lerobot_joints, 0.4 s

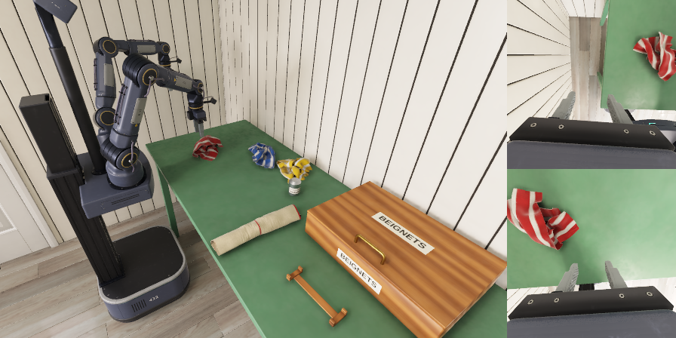R joints -21 25 2 99 -21 65 34, 432 -97 210, 0 0 -100, 1 -100 0, 50. L joints 7 17 -12 74 -16 83 -20, 454 416 298, 0 0 -100, -5 -100 0, 60. Torso joints 508. Base. Camera 19 -1288 794, 43 72 -55, 85 -52 -1
{"right_j1.pos": -21.4, "right_j2.pos": 25.3, "right_j3.pos": 1.9, "right_j4.pos": 99.3, "right_j5.pos": -21.2, "right_j6.pos": 65.0, "right_j7.pos": 33.6, "right_grip.pos": 46, "left_j1.pos": 6.9, "left_j2.pos": 16.6, "left_j3.pos": -12.2, "left_j4.pos": 74.4, "left_j5.pos": -15.5, "left_j6.pos": 83.0, "left_j7.pos": -19.9, "left_grip.pos": 54, "t1.pos": 508.3, "forward.pos": 0.0, "left.pos": 0.0, "turn_left.pos": 0.0}

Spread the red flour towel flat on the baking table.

{"right_j1.pos": -20.7, "right_j2.pos": 27.6, "right_j3.pos": 2.4, "right_j4.pos": 98.7, "right_j5.pos": -21.9, "right_j6.pos": 63.6, "right_j7.pos": 30.5, "right_grip.pos": 43, "left_j1.pos": 4.6, "left_j2.pos": 18.8, "left_j3.pos": -8.4, "left_j4.pos": 77.6, "left_j5.pos": -17.1, "left_j6.pos": 79.8, "left_j7.pos": -29.9, "left_grip.pos": 52, "t1.pos": 508.3, "forward.pos": 0.0, "left.pos": -0.1, "turn_left.pos": 0.0}
